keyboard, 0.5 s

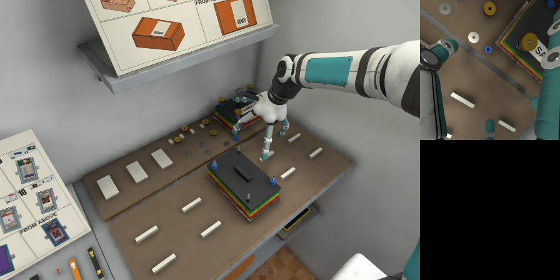R 147 541 609, -22 94 26, 91 10 40, 142, tips 0 -80 147, 111 -36 131, 46 64 147, -47 64 146, -113 -36 129. Base. Camera 648, -1 70 71, 100 1 0

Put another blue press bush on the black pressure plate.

> a2 f2 w37 k3 e23 j10 x1
